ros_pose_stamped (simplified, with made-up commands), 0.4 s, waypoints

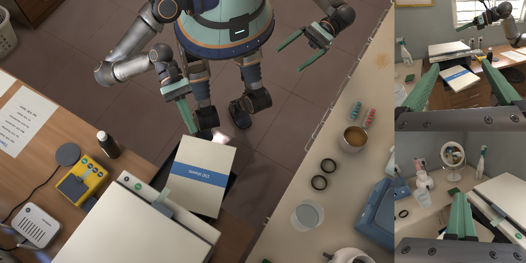R 494 -295 375, 94 6 -33, 3 -100 -10, 0. L 370 64 360, 31 -95 -7, -95 -31 4, 80. Camera 907 -386 1281, -40 10 -91, 34 94 -5
right_pose: {position: {x: 0.4944, y: -0.2949, z: 0.3755}, orientation: {x: -0.817, y: 0.017, z: -0.575, w: 0.047}}
right_gripper: {position: 0.0000}
left_pose: {position: {x: 0.3704, y: 0.0643, z: 0.3605}, orientation: {x: 0.600, y: -0.418, z: 0.543, w: 0.412}}
left_gripper: {position: 0.0800}

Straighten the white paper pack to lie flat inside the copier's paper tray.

right_pose: {position: {x: 0.5607, y: -0.2491, z: 0.2324}, orientation: {x: -0.864, y: 0.130, z: -0.486, w: -0.031}}
right_gripper: {position: 0.0004}
left_pose: {position: {x: 0.3703, y: 0.0644, z: 0.3604}, orientation: {x: 0.600, y: -0.419, z: 0.543, w: 0.412}}
